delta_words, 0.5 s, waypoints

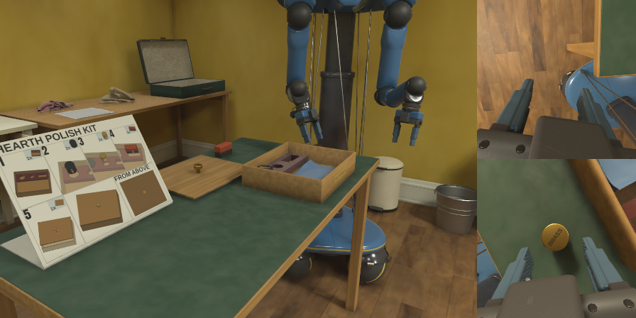R 317 403 1536, 27 90 -34, -77 0 -63, 67. L 668 397 1460, -14 98 -14, -68 0 73, 60. Base. Camera 1245, 0 31 95, 100 1 0

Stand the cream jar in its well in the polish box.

R right 15 down 36 near 18 L right 0 B500500500
